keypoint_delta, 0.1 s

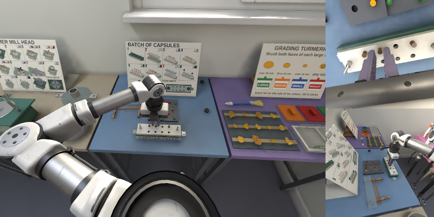R -34 531 364, 0 100 0, 100 0 -5, 15. Base. Camera 592, 0 76 65, 100 0 0

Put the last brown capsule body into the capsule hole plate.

R503477527
